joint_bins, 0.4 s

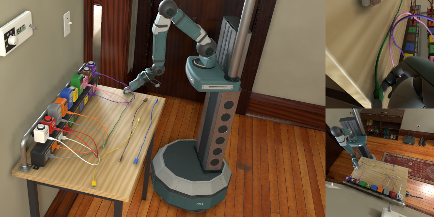R joints -4 43 141 -60 -60, 510 14 2, 53 -48 -70, 67 75 -1, 5, tips 18 32 106, 18 60 107, 6 43 68. Torso joints 629. Base. Camera 769 1991 1216, -20 -81 -55, -98 17 11

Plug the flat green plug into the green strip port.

132 105 134 161 130 0 128 126 129 128 130 129 128 128 124 128 128 128 128
